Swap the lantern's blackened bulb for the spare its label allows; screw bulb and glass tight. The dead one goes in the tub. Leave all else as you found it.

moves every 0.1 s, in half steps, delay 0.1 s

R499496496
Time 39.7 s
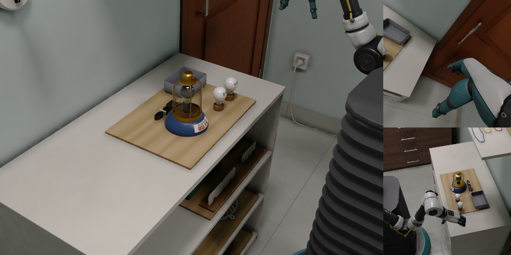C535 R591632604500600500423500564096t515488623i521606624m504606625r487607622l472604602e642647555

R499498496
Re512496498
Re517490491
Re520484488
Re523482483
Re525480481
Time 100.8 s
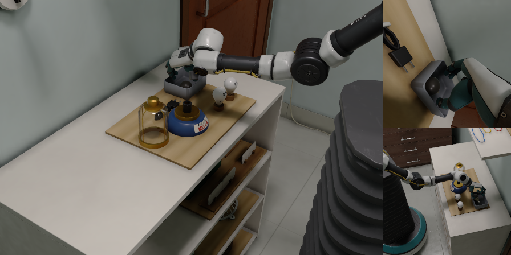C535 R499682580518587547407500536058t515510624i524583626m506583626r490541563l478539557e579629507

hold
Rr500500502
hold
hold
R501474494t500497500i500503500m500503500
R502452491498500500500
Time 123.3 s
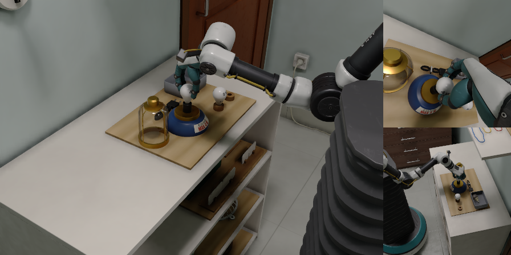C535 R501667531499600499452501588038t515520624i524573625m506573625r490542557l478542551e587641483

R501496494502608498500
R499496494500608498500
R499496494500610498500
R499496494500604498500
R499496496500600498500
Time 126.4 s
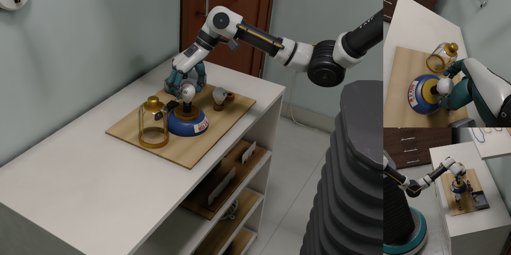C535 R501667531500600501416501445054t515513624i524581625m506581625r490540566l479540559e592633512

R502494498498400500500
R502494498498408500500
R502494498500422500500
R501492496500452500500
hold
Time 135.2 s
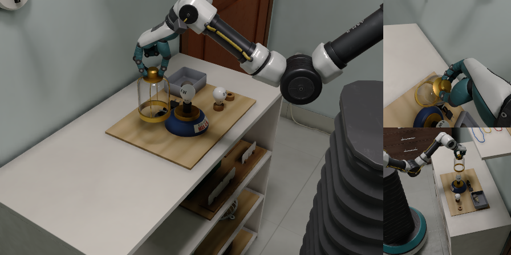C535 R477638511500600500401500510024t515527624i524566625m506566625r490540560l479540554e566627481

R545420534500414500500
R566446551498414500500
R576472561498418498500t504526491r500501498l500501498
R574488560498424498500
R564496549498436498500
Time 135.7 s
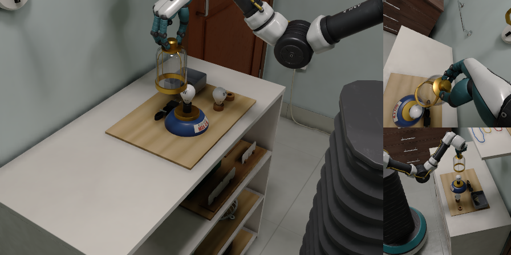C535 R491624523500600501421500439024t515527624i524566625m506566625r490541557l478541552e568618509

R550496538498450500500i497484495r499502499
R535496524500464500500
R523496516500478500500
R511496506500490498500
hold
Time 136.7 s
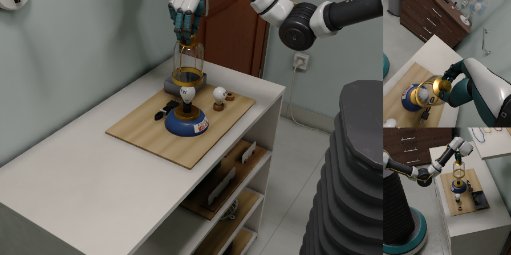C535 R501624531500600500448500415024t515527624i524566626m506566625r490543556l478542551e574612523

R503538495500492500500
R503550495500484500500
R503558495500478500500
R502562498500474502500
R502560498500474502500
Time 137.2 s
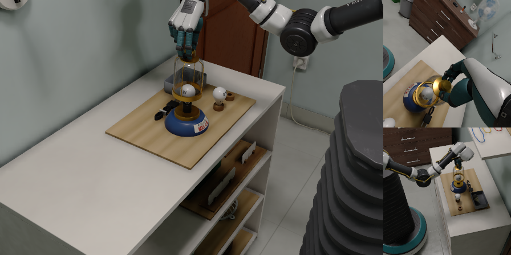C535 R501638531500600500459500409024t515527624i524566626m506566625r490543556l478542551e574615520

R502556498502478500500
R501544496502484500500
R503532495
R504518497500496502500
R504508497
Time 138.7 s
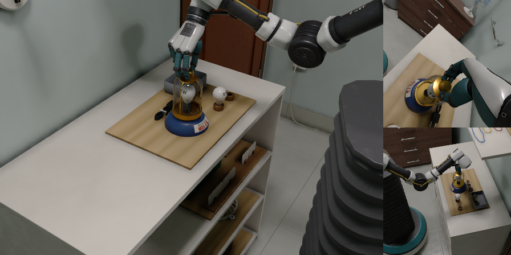C535 R501652531500600500431500427024t513526624i524564625m506565625r490543556l478542551e584625518

R503498495500610500500
R503498495500610500500
R503498495500610500500t508530489i497483494
R503498495500612500500
R503496495500612500500
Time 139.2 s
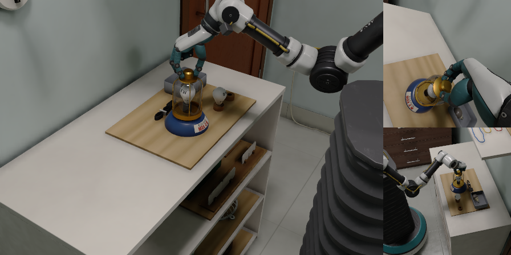C535 R501652531500600499401500516024t514527624i524565625m506566625r490543556l478542551e592637503

R503498495502612500500
R503498495502610500500
R501496496502610500500
R501498496500612500500
R501498496500610500500
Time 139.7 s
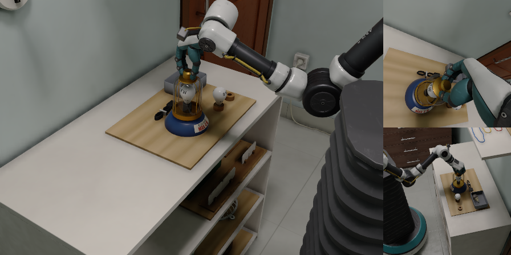C535 R501652531500600500451500587024t515527624i524565625m506566625r490543556l478542551e582638484

R501496496500610498500
R499496496500610498500
R500496498502604500500t505529489i496481493
R502496498502568500500
hold
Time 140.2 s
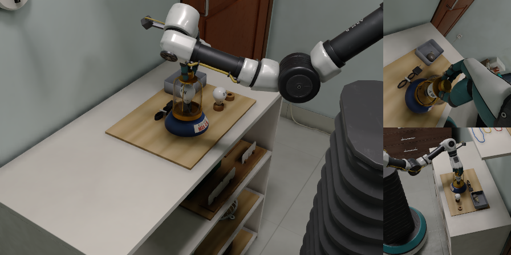C535 R501652531500600501541500591024t515527624i523565625m506566625r490543556l478542551e565626480

R502496498500506500500
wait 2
Rt503522493i499486495m500491497
Rt501508498i500495499m500497499
Rt500499500i500501500m500501500
R500496498498492500500t500497500i499503500m500503500
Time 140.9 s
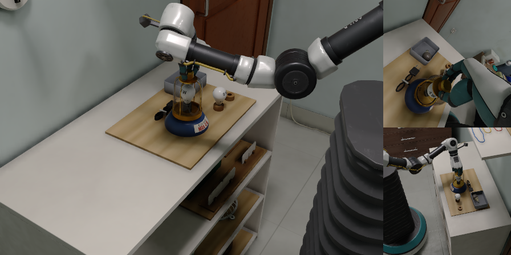C535 R501653531500600501546500589025t516526624i523566625m506566625r490543556l478542551e562624481

R500496498498458500500t500495500i499505500m500505500
R502496498500420500500t500494500i500506500m500507500r500498504l500499504
R503496495502400500500t499496500m500507500r500499504l500499503
R504496497502396500500t499499500i501502500m500502500r500498507l501498506
R504496499500396500500r500500504l500500503
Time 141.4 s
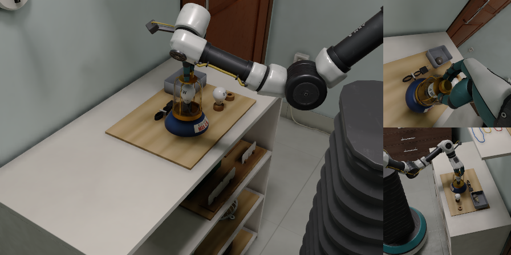C535 R501652531500600500500500600039t516520624i523573626m506573625r490542559l478541553e571632479

R502498500500396500500r500500504l500500503
R502498498500394502500r500500502l500500502
R502496498500394502500r500500502
R502496498500396500500
R502496498500394500500r500500502l501500501
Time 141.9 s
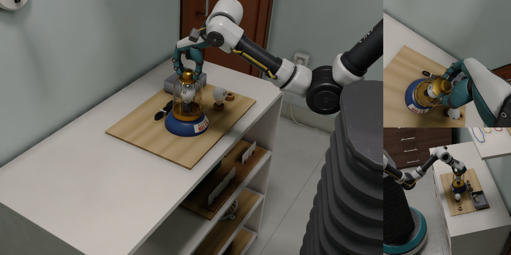C535 R501652531500600500419500558038t515520624i524573626m506573625r490541564l478540558e587639491

R501496496500394500500r500499501
R502498498498396500500r500499501
R502498498498396498500l500499501
R502496500498396498500
R500496500498396500500
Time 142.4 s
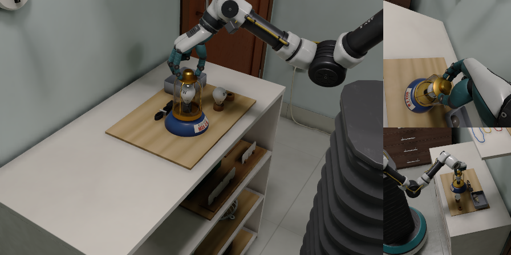C535 R501653531500600501405500467038t515520624i524573626m506573625r490540566l479540559e592632514

R500496500498394500500
R502496498500394500500
R501494496500402500500
R501494496500436500500
hold
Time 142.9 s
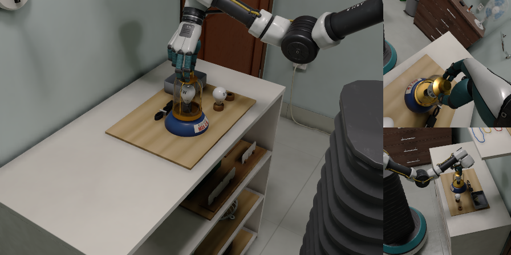C535 R501653531500600500470500405038t515520624i524573626m506573625r490540566l478539560e572617516

hold
hold
hold
hold
Rt500505500i500494500m501496500
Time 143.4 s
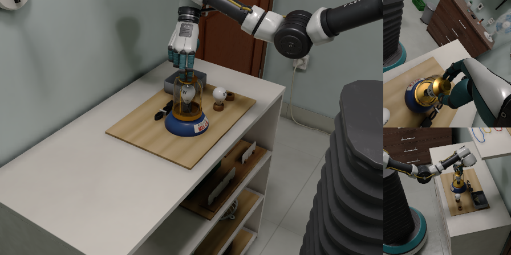C535 R501652531500600500480500402038t515520624i524573626m506573625r490540566l478539560e569614515

hold
Ri500494500m500496500
Rt500504500i500494499m500496500
R502498498t500499500i500494500m500496500
R502498498500504500500i500499500m500496500
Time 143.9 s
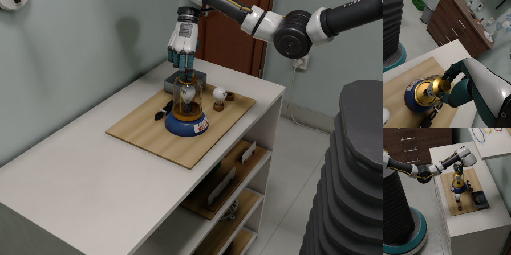C535 R501652531500600500480500402028t515524624i524567626m506568625r490540566l478539560e569614515

R502498498500522500500t500501500i500498500m499500500
R502498500500546500500t501514497i499494498m500496499r500500499l501501499
R504498499500576500500t502526492i498488496m500492496r500500497l501500497
R504498499500596500500t504532488i497484494m500486494
R504496497500608500500t504530489r500500497l501500497
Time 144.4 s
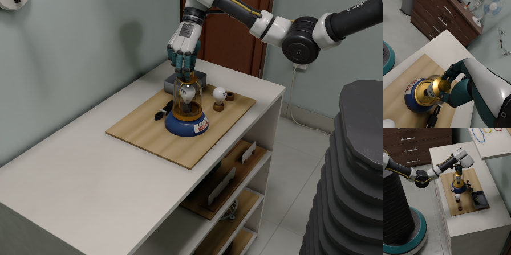C535 R501653531500600500451500413025t514526624i524566626m506566625r490540565l479539559e578621517

R501496496500610500500i497482494m499486494r500500497l501501497
R501496496500612502500
R501496496502612502500r500500497l500500498
R499496496502610500500t505529489r500501497l500500498
R499496496500608500500
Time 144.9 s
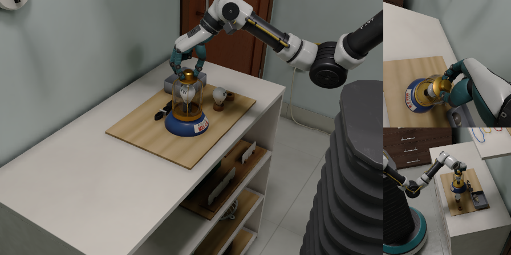C535 R501653531500600500400500493024t514527624i524566626m506565625r490540561l479540554e594635509

R499496496500608500500
R500496498502610498500r500501498l500501498
R499496496502612498500
R499496496502612498500
R499496496502614498500t505530489m500487495r499501499l500501499
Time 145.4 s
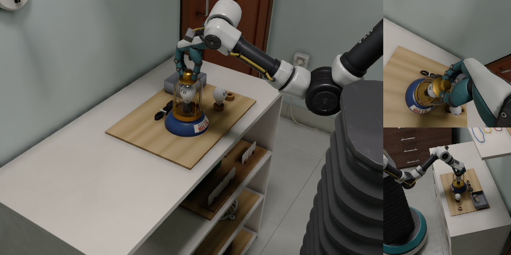C535 R501653531500600499439500579024t514527624i524566626m506565624r490541557l479541552e583638485

R499496496502612498500
R499496496502612498500
R500496498500606498500
R500496498502570498500
R500496498502530498500
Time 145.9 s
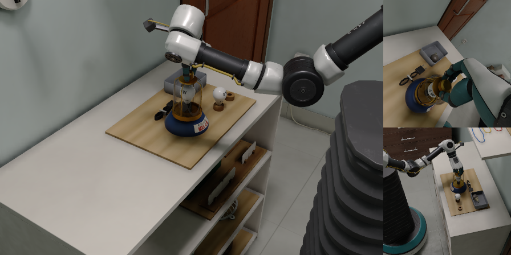C535 R501653531499600500534501594024t514527624i524566625m506565625r490542556l478542551e565627480

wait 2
Rt505524492i498486496m500489496
Rt502510498i499495499m500496499
Rt500499500i500501500m500501500
R500496498500492498500t500497500i500503500m500503500
R500496498500458498500t500496500i500505500m500505500
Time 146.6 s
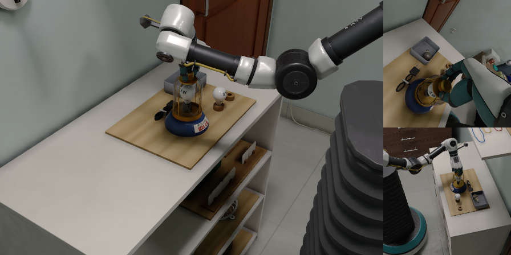C535 R501653531500600501546500589027t513525624i524567626m506566625r490542556l478542551e563624481

R499496496500420500500t501495500i500507500m500507500r500499504l500499501
R503496495500400500500t502495500i500505500l501498505
R505496495500396500500t501498500m500503500r501497505l500499504
R504496497500394500500r500499505l500499503
R502496498500394500500t500501500r500500505l501498503
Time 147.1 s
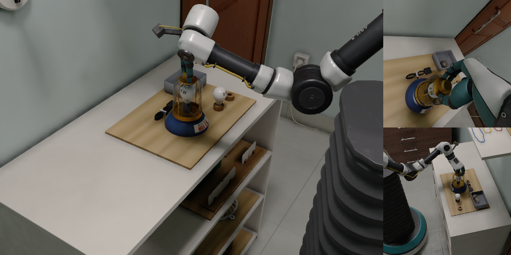C535 R501653531500600500472500596039t515519624i524573626m506573625r490540561l478540555e579636481

R500496498500396500500l501498503
R500496498500396500500r500500502
R500496498500394500500r500500501
R502496498500394500500l500501501
R502496498498396500500
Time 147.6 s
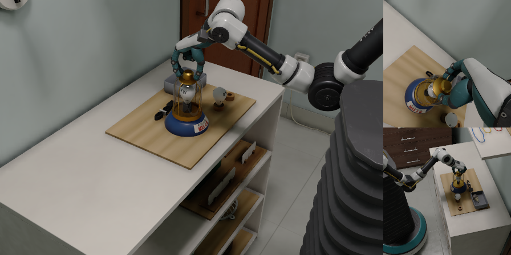C535 R501653531501600500409500542038t515520624i524573626m506573625r490540565l479538558e590639495

R502496498498396500500l500501501
R502496498498394500500l500500501
R502496498498396500500
R502496500498396498500
R500496500500396498500
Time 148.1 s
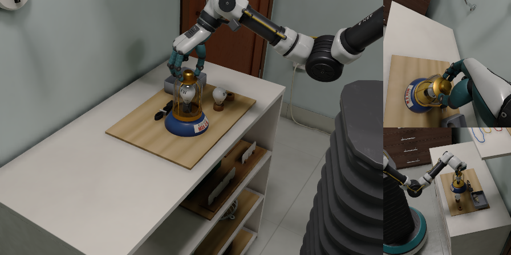C535 R501653531500600501413500451038t515520624i524573626m506573625r490540566l478539559e590629516

R500496498500396500500
R501496496498402500500
R501494496498436500500
R504494497500474500500
R506496499
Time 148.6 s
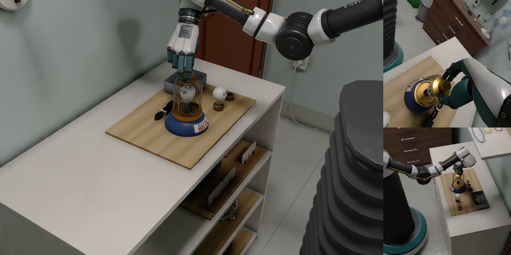C535 R500653531500600499478499403038t515520624i524573626m506573625r490540566l478539559e569615515

hold
R502496498
hold
Rt500504500i500494499m500495500
R502496498500502500500
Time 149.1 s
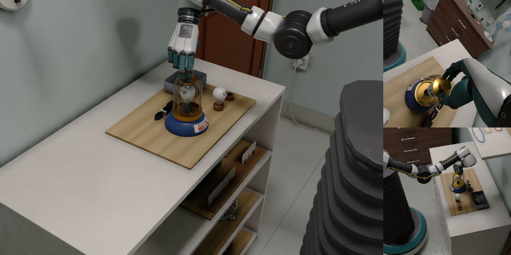C535 R501653531500600500480500402038t515520624i524573626m506573625r490540566l478539559e569614515

R502496498t500504500i500494500
Rt500504500i500496500m500495500
Ri500496500
Rt500499500i500501500m500495500
R502496498500512500500t500504499i499497499m500498499
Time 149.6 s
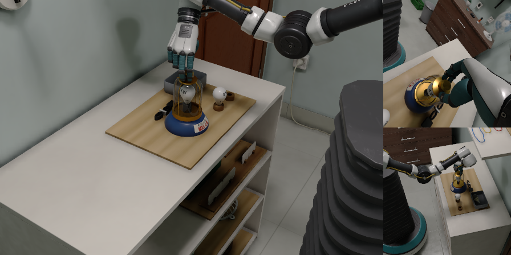C535 R501653531500600500479500402028t515524624i524567625m506566625r490540566l478539559e569614515

R502496498500534500500t502517496i498492498m500494497r500500498l501501498
R504498499502562500500t503528491i498487496m500490495r500500497
R504498499502586500500t503522494i499490498m500491497l501501497
R504498497500602500500t503523493i499488497m500490497r500500497
R501498496500610502500t503525492i498486496m499488496r500500497l501500498
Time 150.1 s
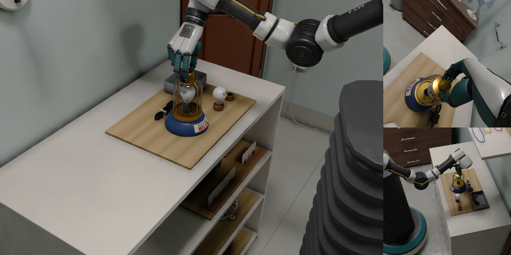C535 R501653532501600501442501419025t514527624i524566625m506565625r490540563l479540557e580622517

R501498496500612502500t504528490i497485495m499487494l500500498
R501498496500612500500t505530489i497485495m499486494r500500497l500500498
R501498496500610500500l500500498
R499498496502612500500r500501497l500501498
R499498496502614500500
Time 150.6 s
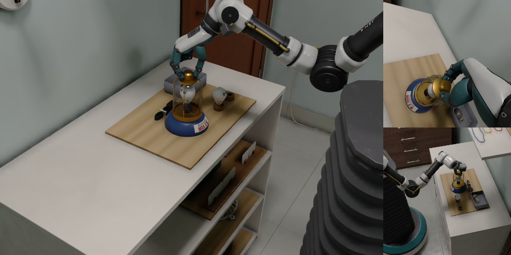C535 R501653531500600499400500504024t513527624i523566625m505565625r490540560l479540554e593636507

R499498496502614500500
R499498496502610498500m500487495r500501498l500501498
R499498496502610498500
R499498496502610498500
R499498496502612498500
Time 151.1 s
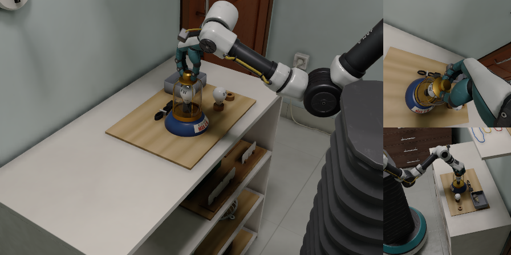C535 R501653531500600499450500586024t513527624i523566625m505565625r490542557l478541551e581638483

R497498496500612498500i498484495r500501499
R497498496500612498500
R500496498502588498500
R500496498502544498500
Rt508530489i498485495
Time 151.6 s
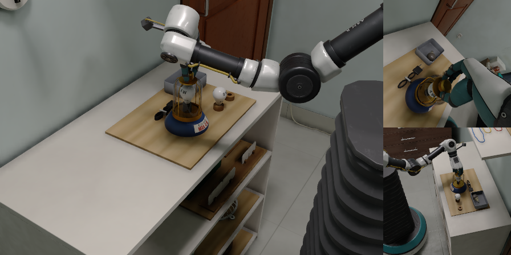C535 R501654531500600500541500591024t513527624i524565625m505565625r490543556l478542551e564625480

hold
hold
Rt503516496i499492498m500493498
Rt499500500i499500500m500501500
Rt499498500i500502500m500502500
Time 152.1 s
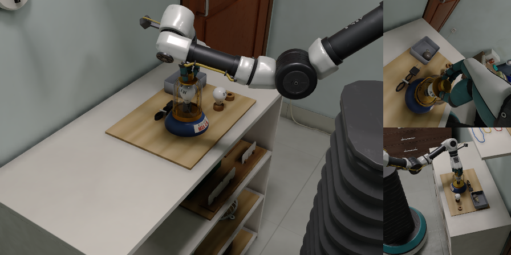C535 R501654531500600500546500589024t513526624i524566625m505565625r490543556l478542551e562624481

R500496498500492500500t499496500i500504500m500504500
R499498496500454500500t501494500i500507500m500507500r500499502l500499501
R501498496500414498500t502495500i500505500m501507500r500498506l501498505
R503496495500392498500t502498500m501504500r500498505l500499504
R504494497500388500500t502500500l501498504
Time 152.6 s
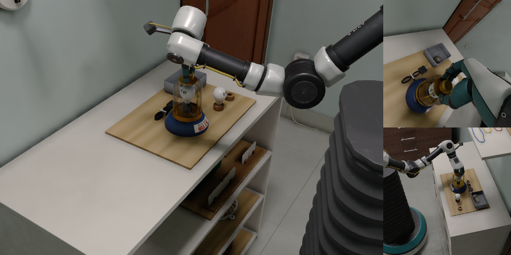C535 R500654531500600500506500600039t513520624i524573625m506573625r490541559l478540553e568629479

R504496499500388502500t501501500r500500502l500499504
R502496498500386502500r500500502l501499504
R500496498500386500500l500501503
R500496498500388500500r500500502l500500502
R502498498500388500500r500500502l500500501
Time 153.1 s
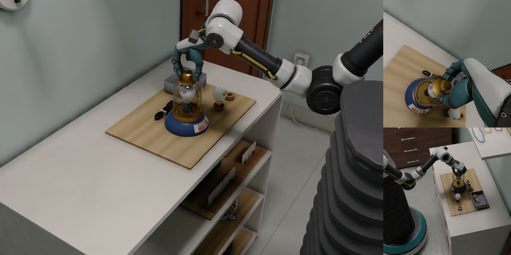C535 R501654531500600500418500557038t515520624i524573625m506573625r490540563l479539559e586639489

R501496496500390500500
R501496496498390500500r500500502
R502496498498388498500
R502496500498388498500
R500496500498386500500
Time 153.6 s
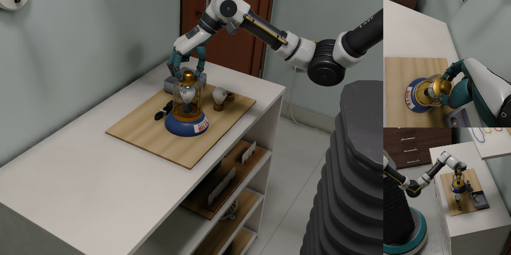C535 R501654531501600501408501462038t515520624i524573625m506573625r490540566l478539559e592632512

R500496500498388500500
R502496498498394498500
R501494496498426500500
R501492496498466500500
hold
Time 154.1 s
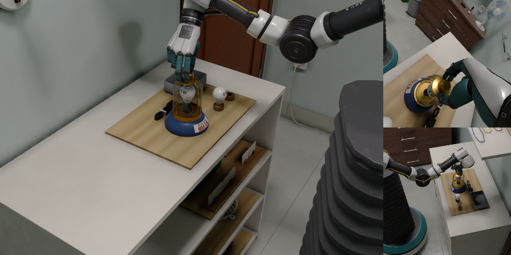C535 R500654531500600500467500405038t515520624i524573625m506573625r490540566l479539559e573617516

R504496497
R504498497
hold
Rt500505500i500495500m500495500
R502496498502502500500
R502496498i500495500m500495500
